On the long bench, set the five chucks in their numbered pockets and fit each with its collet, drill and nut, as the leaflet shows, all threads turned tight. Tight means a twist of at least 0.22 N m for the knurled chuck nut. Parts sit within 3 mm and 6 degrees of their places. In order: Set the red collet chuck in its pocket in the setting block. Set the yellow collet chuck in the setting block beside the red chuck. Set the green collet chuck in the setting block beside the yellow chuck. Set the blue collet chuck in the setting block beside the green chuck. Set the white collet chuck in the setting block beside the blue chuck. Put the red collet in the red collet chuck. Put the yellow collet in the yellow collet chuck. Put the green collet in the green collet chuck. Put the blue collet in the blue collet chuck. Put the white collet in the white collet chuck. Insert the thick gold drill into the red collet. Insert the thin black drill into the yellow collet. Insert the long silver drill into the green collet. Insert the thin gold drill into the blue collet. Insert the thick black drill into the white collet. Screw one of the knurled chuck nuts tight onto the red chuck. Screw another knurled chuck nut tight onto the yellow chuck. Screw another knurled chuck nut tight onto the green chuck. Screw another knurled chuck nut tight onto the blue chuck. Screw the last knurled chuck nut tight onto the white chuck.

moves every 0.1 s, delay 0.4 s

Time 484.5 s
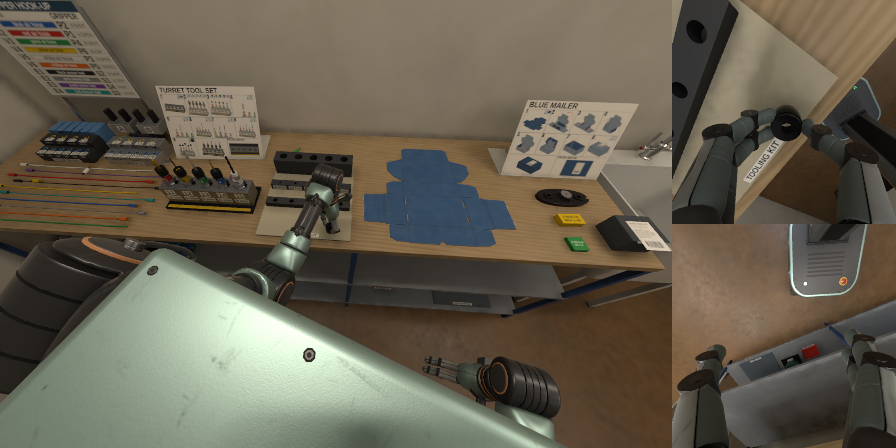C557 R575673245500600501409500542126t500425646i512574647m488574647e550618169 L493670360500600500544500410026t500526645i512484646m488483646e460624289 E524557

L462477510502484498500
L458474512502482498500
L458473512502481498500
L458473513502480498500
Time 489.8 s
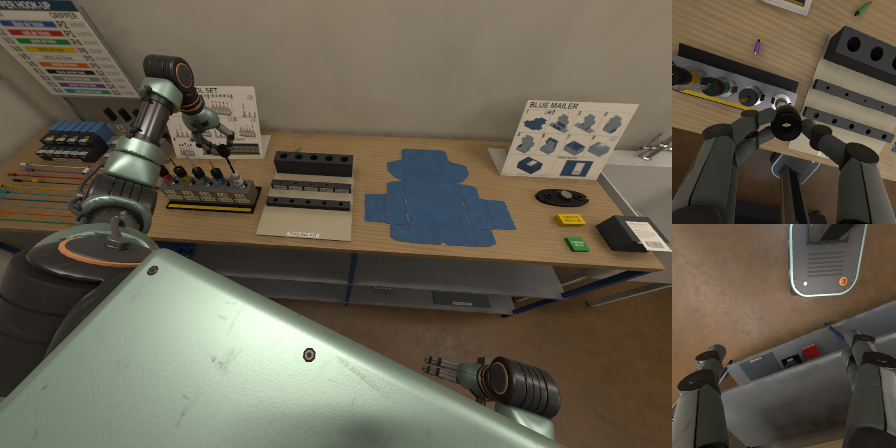C557 R576673245500600501409500542126t500425646i512574647m488574647e551618169 L406618400501599516598495518026t500526645i512484646m488483646e398584315 E524557

L501528498497500501500
L500521497
L500513498
L500507498
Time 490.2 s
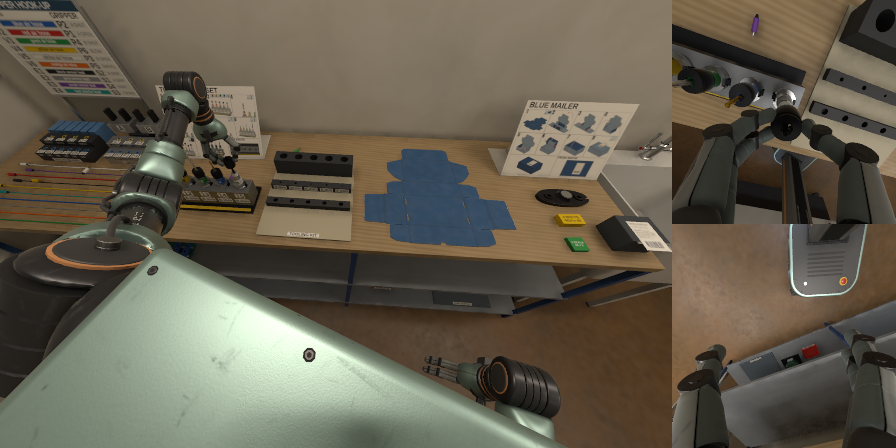C557 R575673245500600501409500542126t500425646i512574647m488574647e551618169 L405631400501600502598499519026t500526645i512484646m488483646e408587320 E524557

L500506499
hold
hold
hold
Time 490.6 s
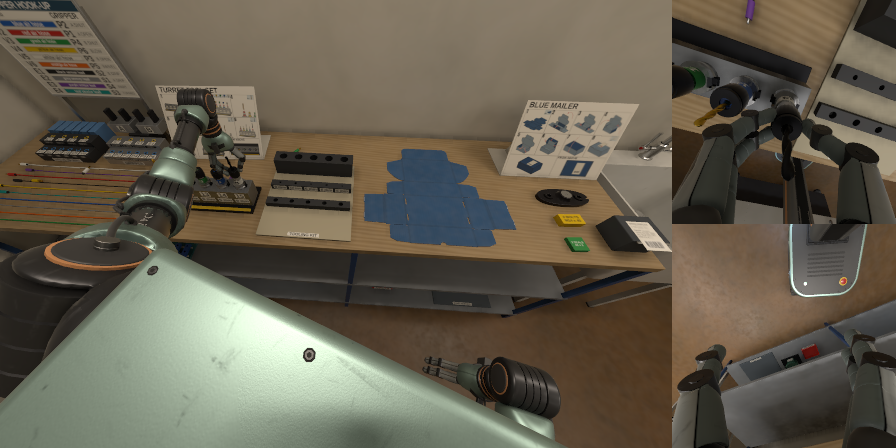C557 R575673245500600501409500542126t500425646i512574647m488574647e551618169 L405640400500600500598500519025t500527645i512484646m488483646e411590321 E524557

hold
L499501499
L499497500
L499495500t500475490
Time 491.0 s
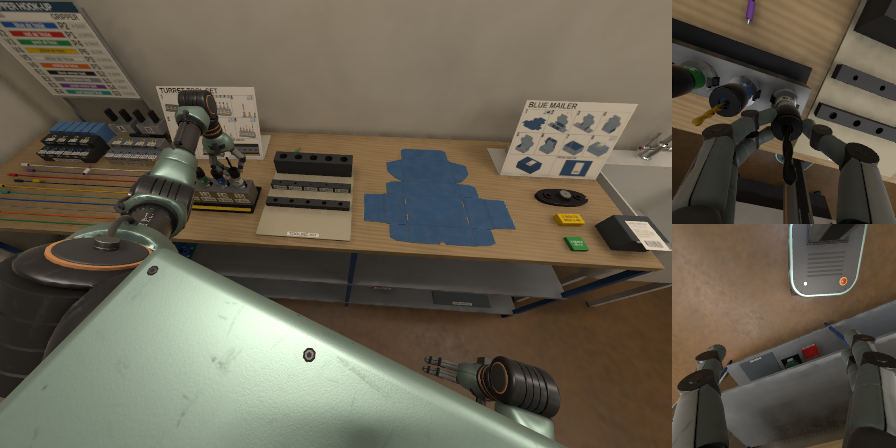C557 R575673246500600501409500542126t500425646i512574647m488574647e550618170 L405641401500600500598500519025t500527645i512485646m488484646e411590322 E524557

L500494499
L501494498
L501495497
hold
